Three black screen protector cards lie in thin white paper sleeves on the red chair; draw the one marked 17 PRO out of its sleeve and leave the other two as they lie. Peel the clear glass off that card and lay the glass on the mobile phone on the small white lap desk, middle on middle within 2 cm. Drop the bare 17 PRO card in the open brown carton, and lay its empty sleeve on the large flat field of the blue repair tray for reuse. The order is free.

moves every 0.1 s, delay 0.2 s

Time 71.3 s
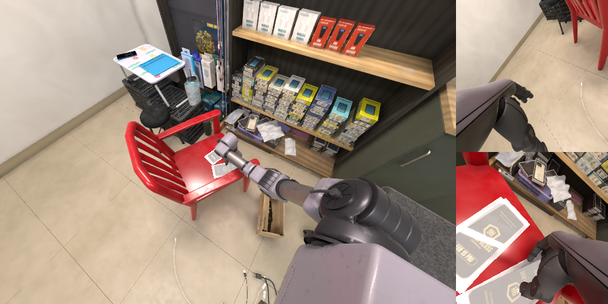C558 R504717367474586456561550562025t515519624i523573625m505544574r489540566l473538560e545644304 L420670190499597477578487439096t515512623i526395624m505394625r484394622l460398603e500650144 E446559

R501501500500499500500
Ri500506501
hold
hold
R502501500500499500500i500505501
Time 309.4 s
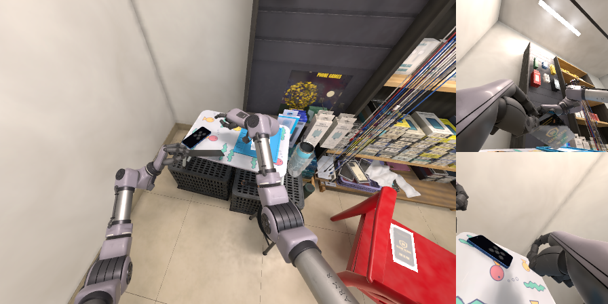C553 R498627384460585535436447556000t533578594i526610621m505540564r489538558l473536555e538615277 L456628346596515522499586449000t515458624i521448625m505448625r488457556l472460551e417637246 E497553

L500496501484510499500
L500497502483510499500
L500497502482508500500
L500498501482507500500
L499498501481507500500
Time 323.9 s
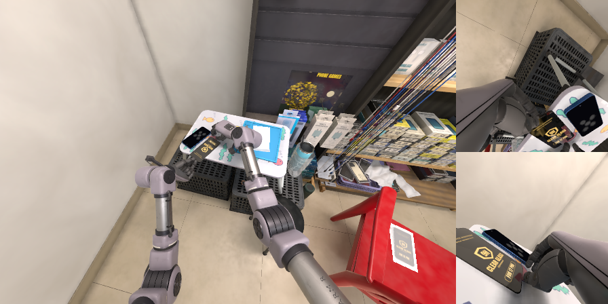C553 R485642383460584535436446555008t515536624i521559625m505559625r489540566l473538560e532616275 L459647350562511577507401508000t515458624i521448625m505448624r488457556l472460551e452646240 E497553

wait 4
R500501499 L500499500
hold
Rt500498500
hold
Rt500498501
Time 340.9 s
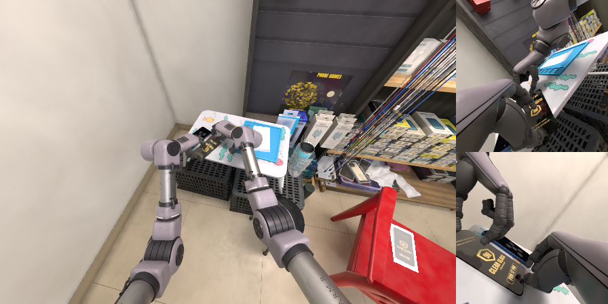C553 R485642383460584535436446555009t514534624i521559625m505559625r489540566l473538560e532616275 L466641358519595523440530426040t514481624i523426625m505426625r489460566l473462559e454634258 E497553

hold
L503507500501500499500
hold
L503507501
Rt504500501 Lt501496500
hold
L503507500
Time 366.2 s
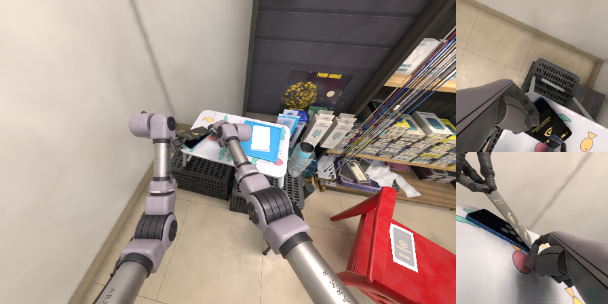C553 R486649388481595525443469576000t532578594i526610621m505540564r489538559l473536554e526599281 L447630369555547569538412530000t515457624i521447626m505448625r488457556l472460551e450619271 E497553

L493500492
L493500493
L494500494
L495500495
L497500496
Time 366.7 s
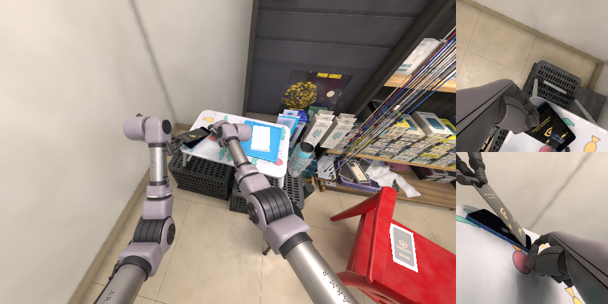C553 R486649388481595525443469576000t532578594i526610621m505540564r489538559l473536554e526599281 L444630365555547570538412530000t515457624i521447626m505448625r488457556l472460551e448622269 E497553

Ri500500501
hold
hold
Ri500499500 Lt505472486i498519491m500511495
Ri500500499 Lt504477489i499516493m500508496
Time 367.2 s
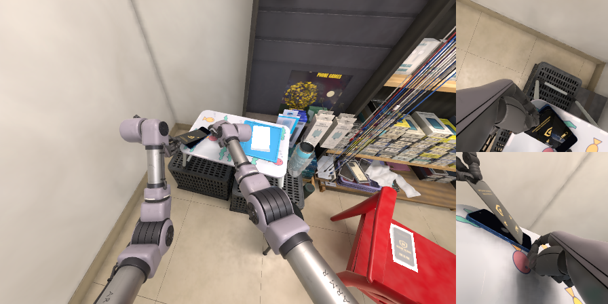C553 R486649388481595525443469576000t532578594i526611622m505540564r489538559l473536554e526599281 L443630364555547569538412530000t515457624i521447626m505448625r488457556l472460551e447623268 E497553

Ri500499500 Lt503480492i499514494m500507497
Ri500500499 Lt503483493i499513494m500506497
Lt503485494i499512495m500505498
Lt503486495i499511496
Ri500499501 Lt502487495m500504498
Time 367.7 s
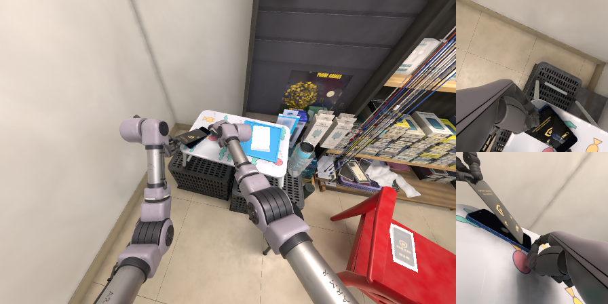C553 R486649388481595525443469576000t532578594i526610621m505540564r489538559l473536554e526599281 L443630364555547569538412530000t516458625i521447626m505448626r488457556l472460551e447623268 E497553

Li499511496
Lt502488496
Ri500500501 Li499510496m500503499
Lt502485494i499511495m500504498
R500501500i500501500 Lt504475489i499516493m500509495r500500501l500500501
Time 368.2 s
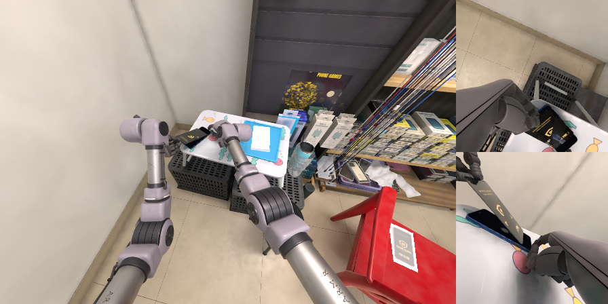C553 R486649388481595525443469576000t532578594i526610622m505540564r489538559l473536554e526599281 L443630364555547569538412530000t516458625i521447626m505448626r488457556l472460551e447623268 E497553

R501501501i500498500 Lt505467483i498519490m500513492
R501500501
Ri500500499 Li498520490m500513493r500500499l500500499
L500498500
R500499499 L500496499
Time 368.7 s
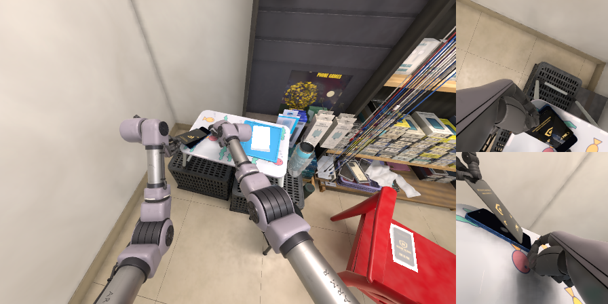C553 R486649389481595525443469576000t532578594i526608622m505540564r489538559l473536554e526598282 L443630364555547569538412530000t515457624i521447625m505448625r488457557l472460551e447623268 E497553

R500498499i500501500 L499494499501500499500
R501496499 L499495499502500498500
R501494499 L499497498504500497500
R501494498 L499499497505500496500
R501496498 L501502494506500494500
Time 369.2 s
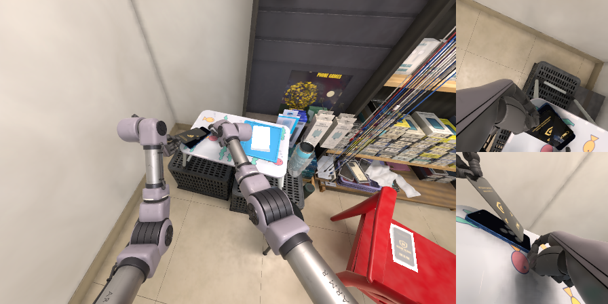C553 R486647388481595525443469576000t532578594i526610621m505540564r489538559l473536554e526601281 L443628364556542571535410526000t515457624i521447625m505448625r488457556l472460551e446624268 E497553

L503504493507500493500
R500498500 L506507492508500493500
L508509493509500493500
L510512492509500493500
L512513492508500493500
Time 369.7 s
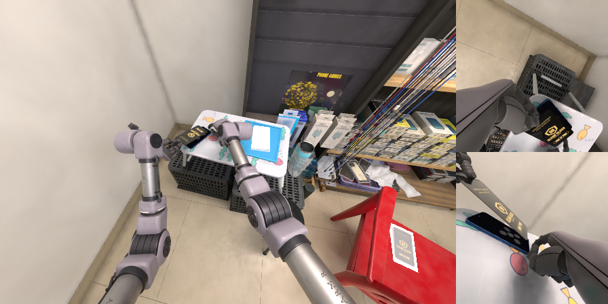C553 R486646388481595525443469576000t532578594i526610621m505540564r489538559l473536554e526602280 L445629361559528575525404515000t515457624i521447625m505448625r488457556l472460551e444632260 E497553

L512512493507500494500
L511511494506500495500
L508509496505500496500
L506506497503501497500
L504504498502501498500
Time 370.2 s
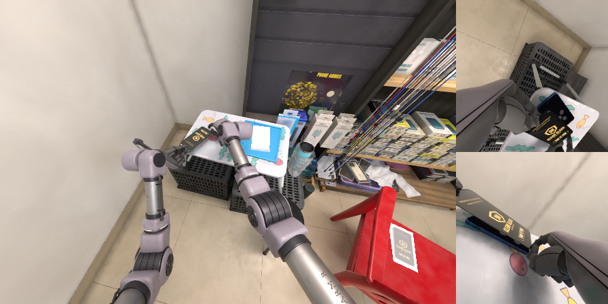C553 R486646388481595525443469576000t532578594i526610621m505540564r489538559l473536554e526602280 L451635357561512578515401503000t515457624i521447625m505448625r488457556l472460551e446641250 E497553

L502502499
hold
hold
hold
L496500497
L492499493
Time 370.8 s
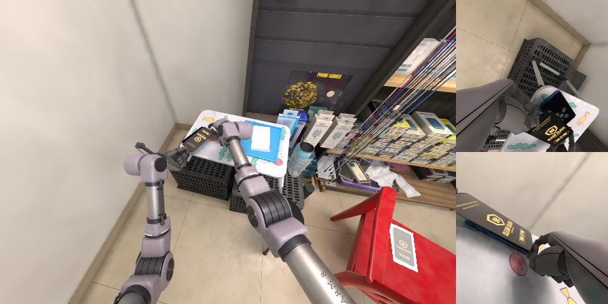C553 R486646388481595525443469576000t532578594i526610621m505540564r489538559l473536554e526602280 L452636357562510578514401502000t515457624i521447625m505448625r488457556l472460551e446642249 E497553

L491498493499500501500
R500499499 L492497496498501501500
R500496500 L494496501497501502500
R500494500500499499500 L494495505496501503500
R499492500499498499500 L493494508494501504500
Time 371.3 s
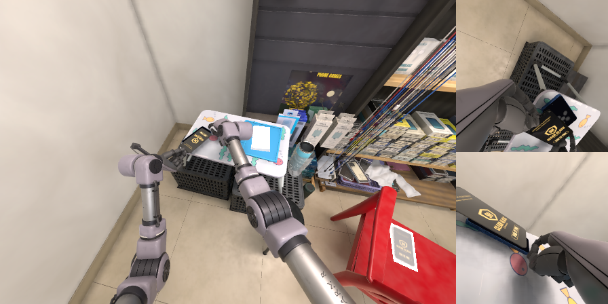C553 R486646388481595525443469576000t532578594i526610621m505540564r489538559l473536554e526602280 L448635355562513577516401504000t515457624i521447625m505448625r488457556l472460551e443642249 E497553

R499491500499498500500 L492494510493501505500
R498492500500498500500 L492494510493501506500
R498495499500497500500 L494494510493501506500
R497497497500497500500 L497495511493501505500
R496498497500497500500 L500496512493500505500
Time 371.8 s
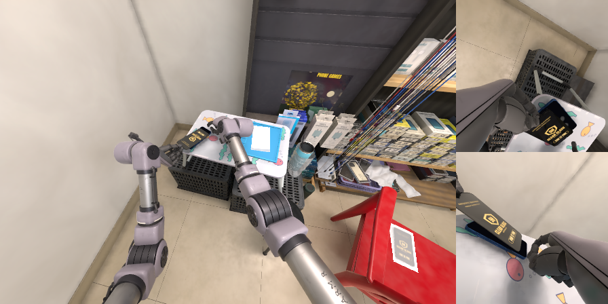C553 R485642387481595523439470574000t532578594i526610621m505540564r489538559l473536554e526601281 L444632360562529573525405516000t515457624i521447625m505448625r488457556l472460551e442634258 E497553

R495499497500497500500 L501497513493500505500
R496498498500497500500 L503497512494500504500
R497500498499497500500 L504497511496500504500
R498502499 L505498510497500503500
R498504499500498500500 L505499509498500502500
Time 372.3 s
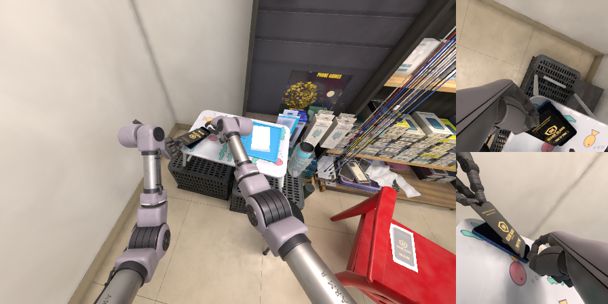C553 R483641386480595522436470571000t532578594i526610621m505540564r489538559l473536554e526600281 L445631365560540569532409525000t515457624i521447625m505448625r488457556l472460551e445625267 E497553

R498505499500498500500 L505499508498500502500
R499504499 L504500507
R499504500500499500500 L503500506499500501500
R500504500 L502501503
R500503500
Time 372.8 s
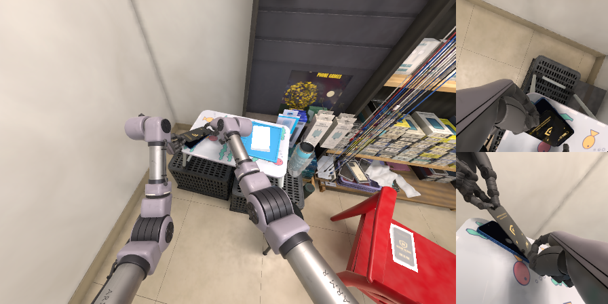C553 R483643386479595521434470569000t532578594i526610621m505540564r489538559l473536554e526598282 L447631369559544568535410528000t515457624i521447625m505448625r488457556l472460551e448620271 E497553

L500500500500499500500
hold
hold
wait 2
R500501500
R500502499
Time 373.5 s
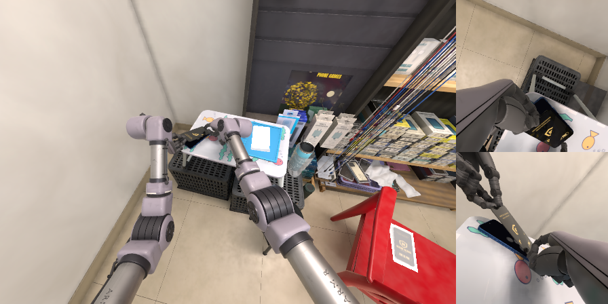C553 R483644386479595521434470569000t532578594i526610621m505540564r489538559l473536554e526598282 L447631369558544568534410528000t515457624i521447625m505448625r488457556l472460551e448620271 E497553

R500503500
R499503500
R500502500
R500503500
R500503500
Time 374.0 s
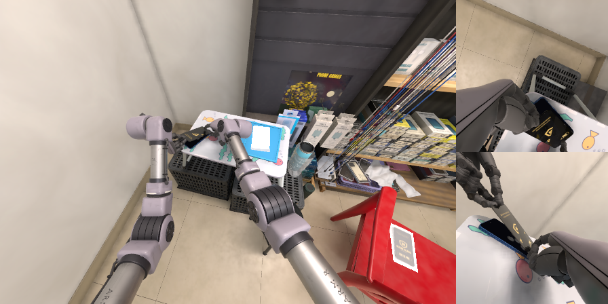C553 R483645386479595522434470569000t532578594i526610621m505540564r489538559l473536554e526598282 L447631369558544568534410528000t515457624i521447625m505448625r488457556l472460551e448620271 E497553

R500502500 Li498519491m500514492
R500502500
R500503500
hold
R500502499499500499500
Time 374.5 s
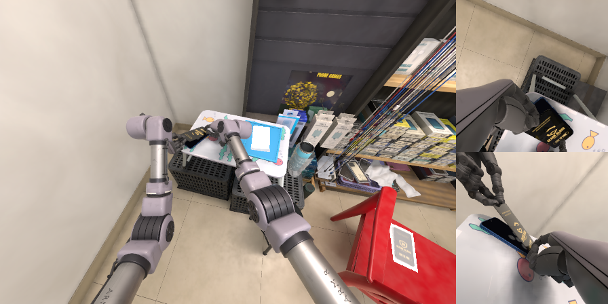C553 R483646386479595522434470569000t532578594i527611621m505540564r489538559l473536554e527597282 L447631369558544568534410528000t515457624i521447626m505448625r488457556l472460551e448620271 E497553

R500500500500500500500
R500499500500500500500i500498501
Ri500497501
R500500499
hold
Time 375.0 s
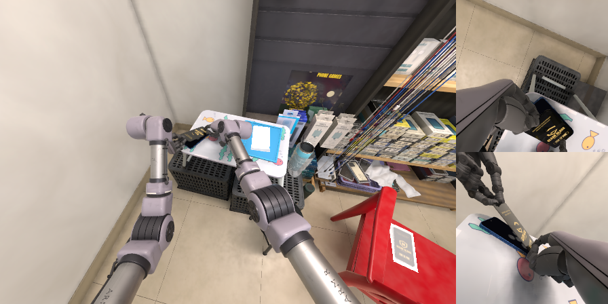C553 R483646386479595522434470569000t532578594i527611621m505540564r489538559l473536554e527597282 L447631369558544568534410528000t515457624i521447626m505448625r488457556l472460551e448620271 E497553

hold
Lt505471486i499517493m500512494
Lt505476489i499515494m500510495
Lt504480492i499513495m500508496
Lt503483493i499512495m500507496
L500500499t503485494i499511496
L499500498t503486494i499510496m500506497
R500501499 L498500497t502486495m500505498
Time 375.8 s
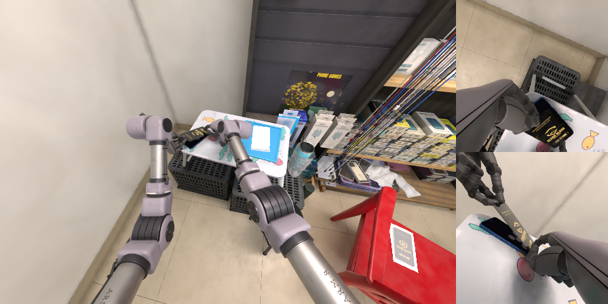C553 R483646386479595522434470569000t532578594i526610621m505540564r489538559l473536554e527598282 L447631369558544568534410528000t516458625i521447626m505448625r488457556l472460551e448620271 E497553

L496500496t502487495
R500501500 L496500496i499509497m500504498
R500501500 L496501495t502487496
L497501496t502488496
L497500497
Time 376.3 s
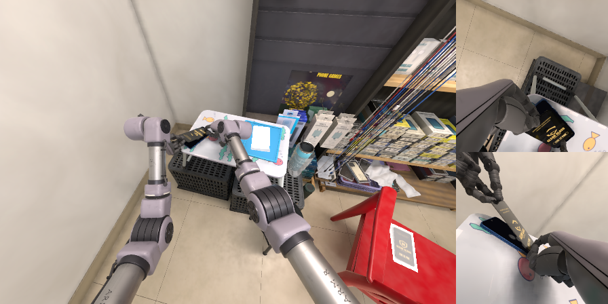C553 R483647386479595521434470569000t532578594i526609621m505540564r489538559l473536554e527598282 L446631368558544568534410528000t516458625i521447626m505448626r488457556l472460551e447621270 E497553

Ri500501500 L498500498
Li499508497
hold
L500499500
Lt501488496
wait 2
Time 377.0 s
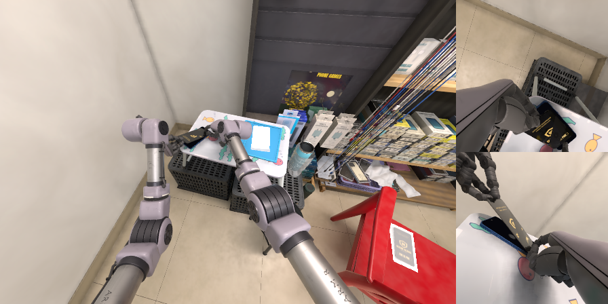C553 R483647386479595521434470569000t532578594i526610622m505540564r489538559l473536554e527598282 L445631366558544568534410528000t516458625i521447626m505448626r488457556l472460551e446622269 E497553

R500500500500501500500 Lt502485494i499509496m500505497l500500501
R501499501501503501500 Lt503475489i499514494m500510495r500500501
R501499501501504501500 Lt505467483i498519491m500514492
R502500501500504500500
R503500503500504500500
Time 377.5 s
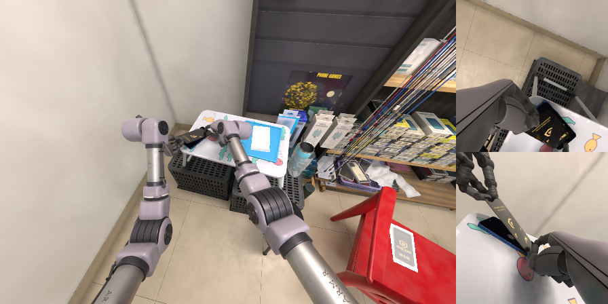C553 R483646386479595523437469571000t532578594i526610622m505540564r489538559l473536554e526600281 L445631366558544568534410528000t515457624i521447626m505448625r488457557l472460551e446622269 E497553

R505501505500504500500 Lr500500499l500500499
R505501505500503500500 L501499501
R504502504500503500500 L501498501499500501500
R503503503500503500500 L501496501498500502500
R502504502 L501495502497500502500
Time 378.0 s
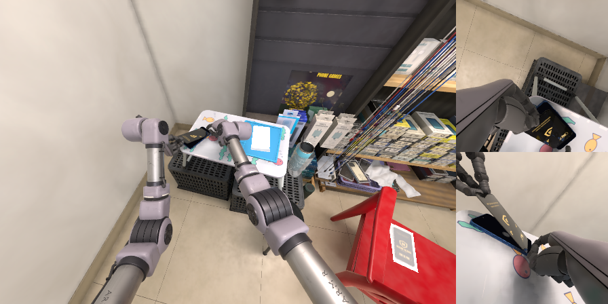C553 R485647388481595524441469575000t532578594i526610622m505540564r489538559l473536554e526599281 L445631367558544568535411529000t515457624i521447626m505448625r488457556l472460551e446622269 E497553

R501504502500501500500 L502495503496500503500
R501504502501501500500 L503493504496500503500
R501503501 L504492504496500504500
R500503500 L504491504495500504500
L504491505494500505500
